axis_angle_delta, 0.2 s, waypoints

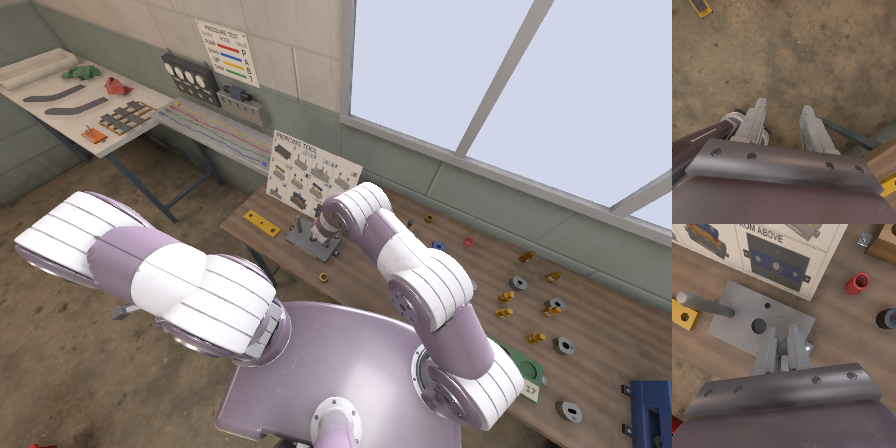R 456 151 112, 46 12 -88, 24 -97 0, 15. L 54 489 192, -19 37 -91, 89 46 0, 49. Base. Camera 7 17 890, 54 11 -84, 21 -98 0

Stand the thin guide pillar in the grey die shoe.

right position: -0.1 -0.1 -1.1; rotation: -0.41 0.90 -0.15 0.5; gripper: 0.0
left position: 0.1 0.0 0.0; rotation: -0.11 -0.02 -0.99 0.4
base: 0.0 0.0 0.0
